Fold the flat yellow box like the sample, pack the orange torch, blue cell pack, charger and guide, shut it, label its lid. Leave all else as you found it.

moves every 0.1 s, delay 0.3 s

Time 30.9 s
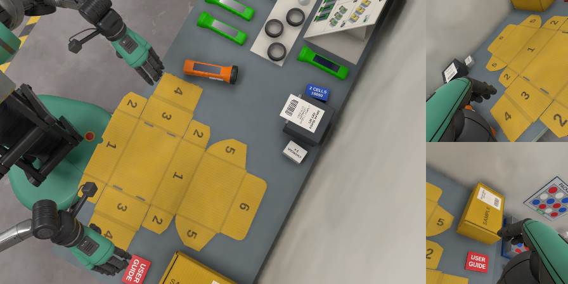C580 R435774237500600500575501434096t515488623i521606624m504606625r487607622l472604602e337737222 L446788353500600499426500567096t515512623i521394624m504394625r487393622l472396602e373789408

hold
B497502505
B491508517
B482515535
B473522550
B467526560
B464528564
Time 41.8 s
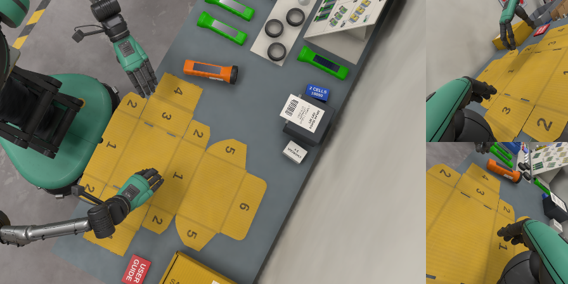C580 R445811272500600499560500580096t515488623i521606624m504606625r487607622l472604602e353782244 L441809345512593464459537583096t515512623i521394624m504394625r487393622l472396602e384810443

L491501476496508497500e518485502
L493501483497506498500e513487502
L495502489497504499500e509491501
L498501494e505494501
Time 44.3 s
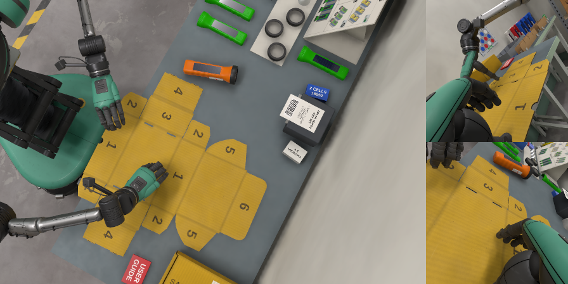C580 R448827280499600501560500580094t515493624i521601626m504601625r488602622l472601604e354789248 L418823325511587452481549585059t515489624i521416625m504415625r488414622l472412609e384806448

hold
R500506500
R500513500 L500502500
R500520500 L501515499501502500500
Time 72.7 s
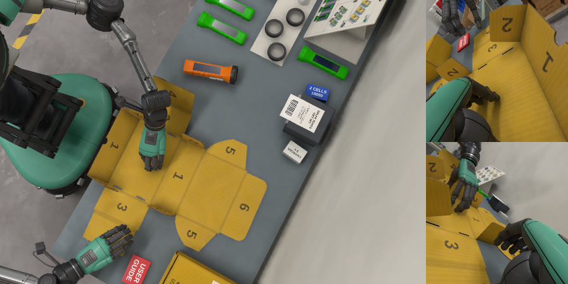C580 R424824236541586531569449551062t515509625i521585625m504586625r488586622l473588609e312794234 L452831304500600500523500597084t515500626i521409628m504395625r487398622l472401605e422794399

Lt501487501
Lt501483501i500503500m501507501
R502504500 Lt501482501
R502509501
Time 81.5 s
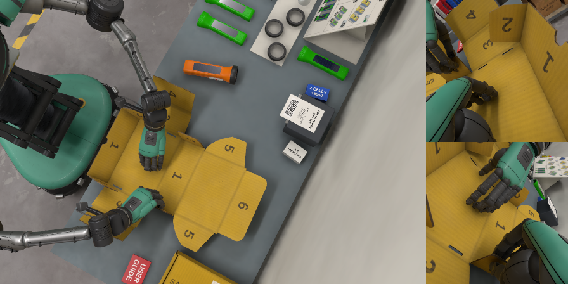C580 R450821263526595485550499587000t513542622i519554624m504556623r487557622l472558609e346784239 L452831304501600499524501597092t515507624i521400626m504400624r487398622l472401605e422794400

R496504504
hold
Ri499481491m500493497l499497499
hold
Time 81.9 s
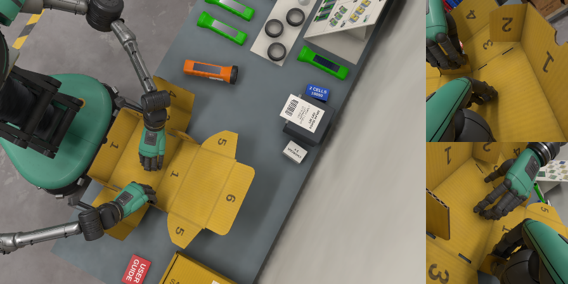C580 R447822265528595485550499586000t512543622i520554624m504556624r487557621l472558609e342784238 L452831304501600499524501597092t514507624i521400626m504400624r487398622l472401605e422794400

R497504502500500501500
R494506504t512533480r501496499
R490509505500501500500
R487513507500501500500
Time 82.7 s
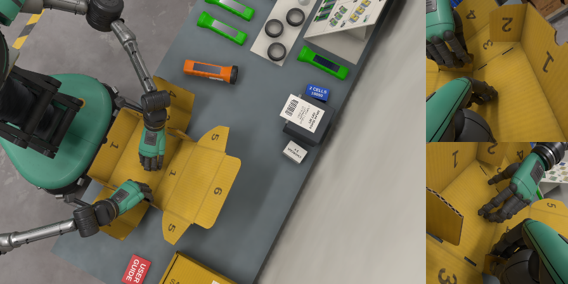C580 R443824267530594483551499586000t513543622i521554625m503556624r488556621l472557609e337786236 L452831304501600499524501597092t514507624i521400626m504400624r487398622l472401605e422794400

R499523505i498479489
R501517502500499501500t509531481i498477488r500497499l501499500
Rt507530482i498475487 L502522504
hold
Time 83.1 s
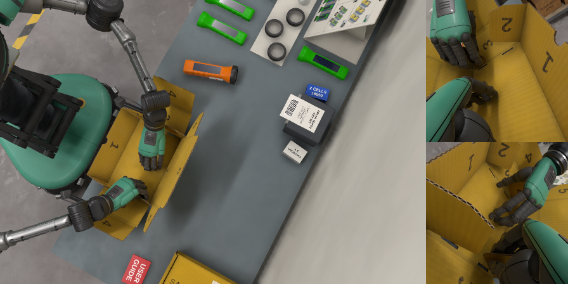C580 R440830269533593482550499587000t517545621i522557625m503555624r488554621l471555608e334789236 L451831304501600499524501597092t514507624i521399626m504400624r487398622l472401605e422794400

hold
R502509499499500499500
R501511499497500496500t505529483m501493498r500499500 L502519505t501500500
R500513499496500494500 L501507507t501501500i500499500m500498501l500498499
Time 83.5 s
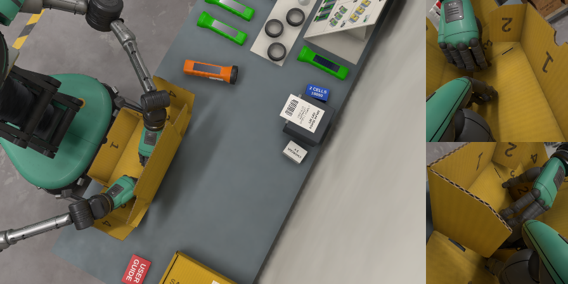C580 R440831270534592482549499587000t518545621i520557625m503555623r488554621l472555609e334789236 L451831304501600499524501597092t514507624i521399626m504400624r487398622l472401605e422794399

R501515498496500495500 L498492509t501498500i500503500m500506502r500502500l500503501
R501515498497500497500 L487477509497497501500t501493500i500509500m501514501r500508500l500508503
Rt503528483i499477490m501492496r500496499 L475462506493494500500t501489500i500512500r500512500l500508504
L467459506491492501500t500490500i500510500m500510500r500512500l500506503
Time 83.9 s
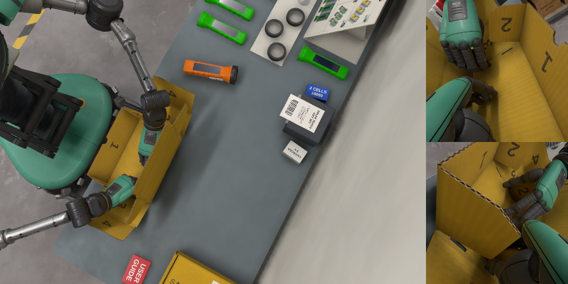C580 R441831270542588479549498587000t518546621i520558625m504555624r488553621l472555609e331790235 L451830306500600500523500597093t514506625i521399626m503398625r487399622l472401605e422794401

L466460505491492501500t500497500i500504500m500505500r500505500l500505502e496496530
Ri498477489r501496498 L467463505490492501500t500496500i500504500r500504500e495495529
L467468506490492501500t500492500i500503500
L466482509489491501500t501476498i500511500m500505500
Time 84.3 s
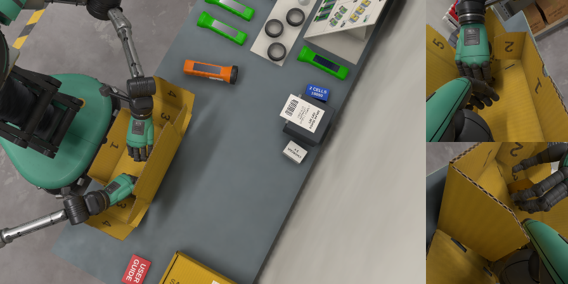C580 R441831270544587478549497587000t518546621i522558626m505555624r487552621l472555609e330790235 L439815309501599489514511598067t515495625i521412626m504413625r488412622l472410609e421793413

L466498511488490501500t500499500i500501500m500501500
L471514510487489501500t500506500l500499499
L479522507486489501500m500498500
L493526500486489501500l500499499
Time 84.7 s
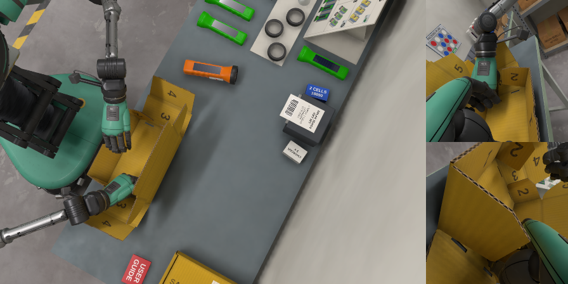C580 R441831270544587478549498587000t518546621i520558626m505555624r488552621l472555609e330790235 L427806311503597476503524597048t515481624i521419626m504416625r488414622l473414610e416794426

L506522493487489501500l500499500
L521509487492491501500l500499500
L529495484498492501500
L534491484502492500500l499498499
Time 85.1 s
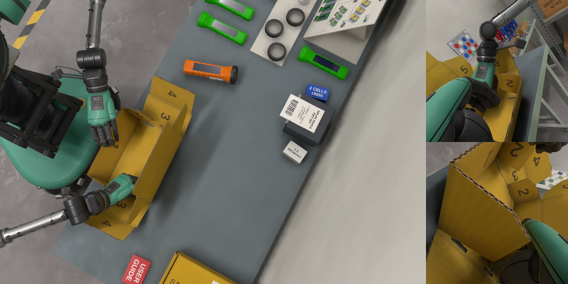C580 R441831270544587478548498587000t518547621i520558626m504555624r488552621l472555609e330790235 L420814312507590457487544589061t515491625i521415626m504415625r488414622l474417611e406799436

R500514496499501501500 L532495485502491500500
R498515497496501496500 L522499490501494500500t498495500
R497515498492501490500 Lt497492500l500499500
R496516499490501486500 Lt498490500l499495498
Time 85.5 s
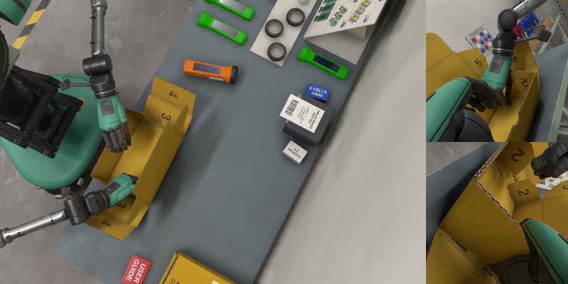C580 R441831270544587478548498587000t518547620i520559626m504555624r488551620l472555609e330790235 L430812307511590457478545587068t517498624i521415626m504415625r488414622l473416611e408802428

R496516501490501485500 L499500499t498488500
R497516502493501490500 L490498506499504499500t498486500
L484495514499507499500t499494501i500502500m500503500r500503500
L498486524499506500500t500499500i500504500m500505500r500505500l499498499
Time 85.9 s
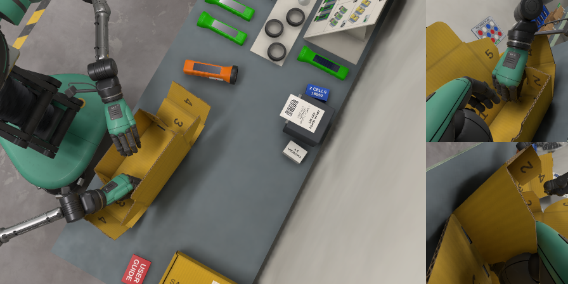C580 R441831269557576470548498587000t519548620i520560626m505554624r488549620l472555609e325791234 L434812306512590458474544586069t516499624i521415626m504415625r488414622l473416611e409803427

R499514502 L520477531500503500500t501505500i500504500r500505500l499498499
L535474535500502500500t501494500i500501500m500499500l499501499
L538476535500502500500t501478498i500507499m500502499l499501498
L538479536500504499500t500495500i500501500m500501500l499496498
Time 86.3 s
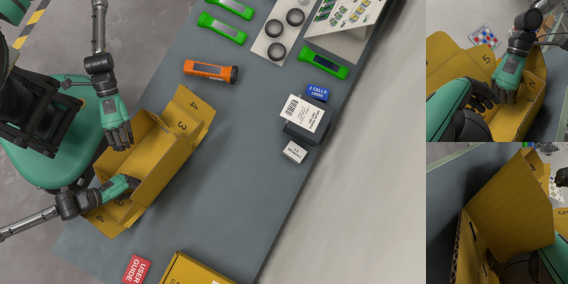C580 R441831269560574469548498587000t518548620i520560626m505555624r488550620l472555609e323792234 L433807314510589456480546587061t515494624i521418626m504419625r488418622l473417611e408796436

L539482537500506498500t500496500i500503500m500503500l499498498
L540487538499508498500t499506501i500498501m500500501l500499499
L541491538498510498500i500499500
L542495538498512497500t500502500
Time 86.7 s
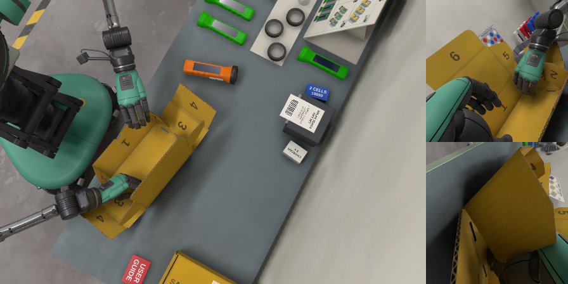C580 R441831269560574468549498587000t518548620i520560626m505555624r488550620l472555609e323792234 L446798326510589455484546587047t515482624i521422625m504420625r488419622l472417610e407785445

L542497538498513496500
L542500538498513495500
L540503537499514495500
L534508532499515495500
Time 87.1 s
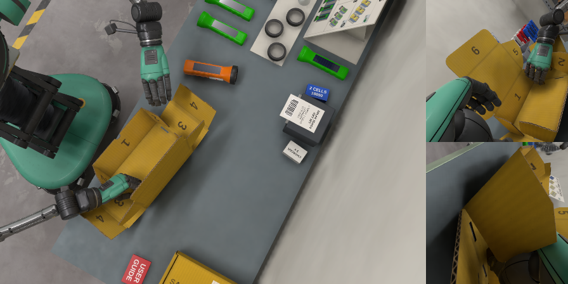C580 R441831269560574468549498587000t518548620i520560626m505555624r488550620l472555609e323792234 L464794343506587451501549587051t515486625i521420625m504420626r488419622l473417609e408786444

L527514525498515494500
L517524516498516494500
L508532509499516494500
L499540501499517494500
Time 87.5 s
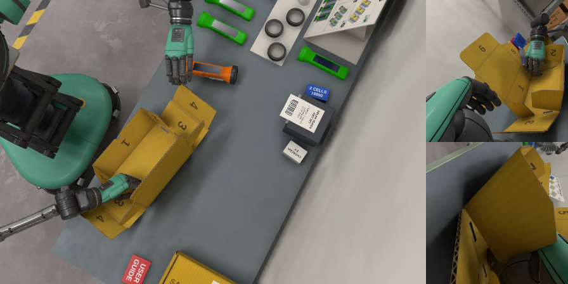C580 R441831269560574468549498587000t518548620i520560626m505554624r488550620l472555609e323792234 L476795355503585448519551584051t515486624i521420625m504420626r488419622l473417609e413789435

L494542497498516494500
L494530496499511496500
L498513498
L501502499501501500500
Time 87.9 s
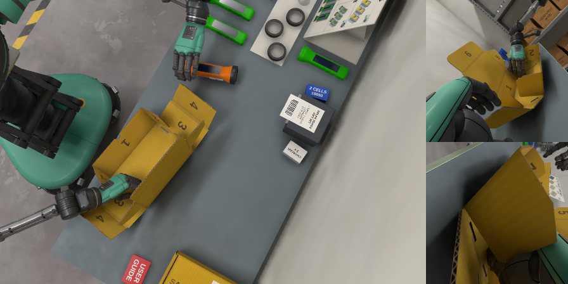C580 R441831269560574468549498587000t518548620i520560626m505555624r488550620l472555609e323792234 L478808358498583444542551575051t515486624i521420625m504420626r488419622l473417609e416792427

hold
hold
hold
L501502500
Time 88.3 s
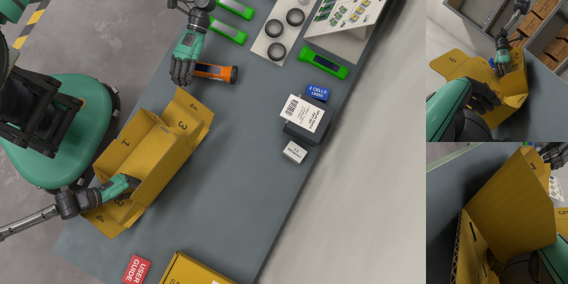C580 R441831269560574468549498587000t518548620i520560626m505555624r488550620l472555609e323792234 L477812357496583444548551572051t515486624i521420625m504420626r488419622l473417609e417793425

R499514502498500499500 L500502500 B500502499
L499502500500499500500 B500503497
R499514503498500499500 L499501501m500500499 B501505495
R499514503498499499500 L498501503500498500500e496499510 B501506493
L496501502 B502509492
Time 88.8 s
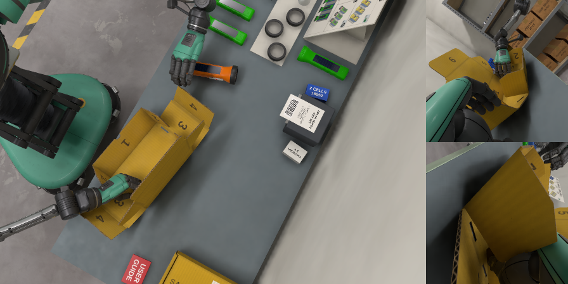C580 R441831269560573468548498587000t518548620i520560626m505555624r488550620l472555609e323791234 L477813357496583444548551572051t515486624i521420625m504420626r488419622l473417609e417793426

R499514502498499499500 L495502503500498500500 B502510490
R499514502499499499500 L495501503500498500500 B502511489
R500514502499498500500 L494502503500497501500m500500501 B502512487
R499514502498498500500 L493501503501497501500 B503514486
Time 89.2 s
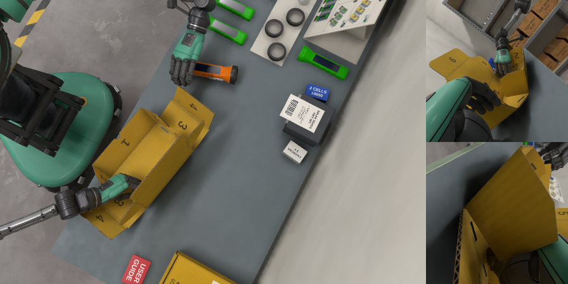C580 R441831269560573468548498587000t518548620i520560626m505555624r488550620l472555609e323791236 L477812357497583444548551571051t515486624i521420625m504420624r488419622l473417609e418793430

R499514502498498499500 L492501503500497500500 B503515485
R499514502498498499500 L492501505500497500500 B503516485
R499514501498497500500 L491501504500497500500 B503516484
R499514502499497500500 L491500504500497500500 B503517483
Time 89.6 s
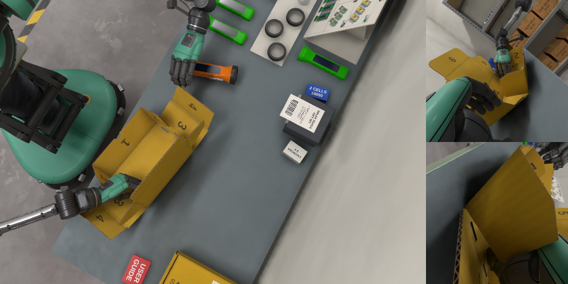C580 R441831269560573468549498587000t518548620i520560626m505555624r488550620l472555609e321791240 L477813357497583444548551572051t515486624i521420625m504420625r488419622l473417609e421794436

R499514502499497500500 L491501504500496500500 B503517482
R499514501499497500500 L490501505500496501500 B503518482
R499514501498497500500 L490501505500496501500 B504518482
R499514501498497500500 L490500504500497500500 B504518482
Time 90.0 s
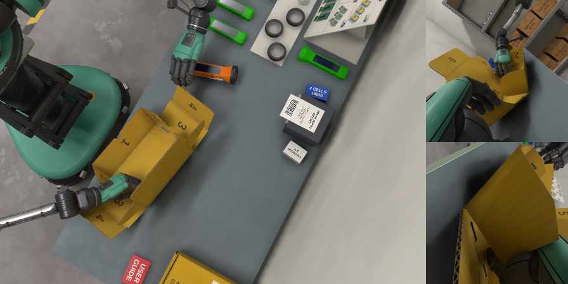C580 R441831269560573468549498587000t518548620i520560626m505555624r488550620l472555609e320790246 L477813357497583444548550572051t515486624i521420625m504420625r488419622l473417609e425794443

R499514501499497500500 L491501504500497500500e491492517 B503517483
R499514501499497500500 L491501504500497500500 B503517483
R498514501499498500500 L491501504500497500500 B503516484
R498514501499498500500 L491500504500497500500 B503516484
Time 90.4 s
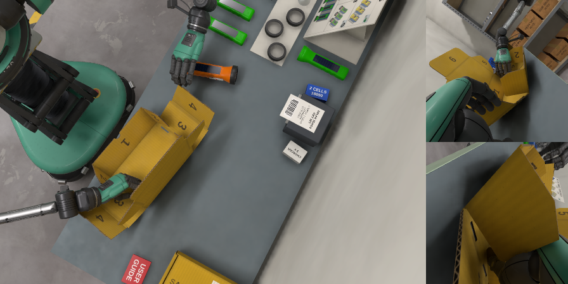C580 R441831269560573468549498587000t518548620i520560626m505555624r488550620l472555609e319789251 L477813357496583444548551572051t515486624i521420625m504420625r488419622l473417609e429792451

R499514501499498500500 L493501503500497501500 B503515486
R498514501498498500500 L493500503500497501500 B503514487
R499514502498498500500 L494501503500498500500 B502512488
R499514501499498500500 L494501502500498500500 B502510489
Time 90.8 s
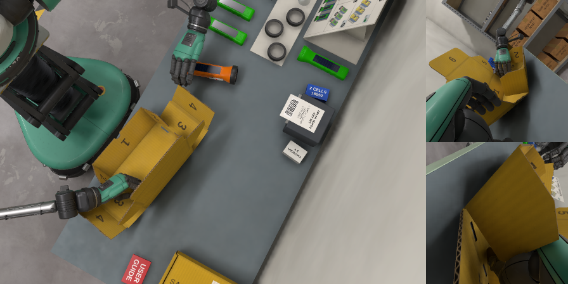C580 R441831269560573468549498587000t518548620i520560626m505555624r488550620l472555609e319789257 L477813357496583444548551572051t515486624i521420625m504420625r488419622l473417609e434789457

L494501502500498500500 B502509490
R498514501499499499500 L496500501 B502508492
L497501500500499500500 B501507493
L498500500 B500505495
